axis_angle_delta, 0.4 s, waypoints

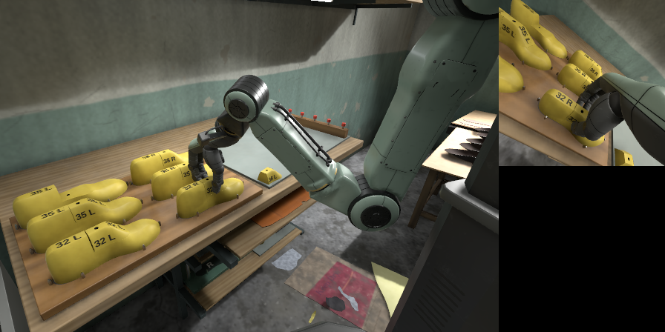R 317 364 79, -3 -2 -100, 90 44 -3, 34, tips 20 28 149, 30 80 150, 8 82 150, -13 51 68. Base. Camera -256 448 444, 83 -28 -48, -31 -95 2

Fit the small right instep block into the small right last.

position: 1.1 -1.1 3.3; rotation: 0.08 -0.05 1.00 0.6; gripper: 5.6; thumb: 0.0 -1.1 0.0; index: 0.0 1.3 0.0; middle: 0.0 1.2 0.0; ring: 0.0 -0.1 0.6
base: 0.0 0.0 0.0
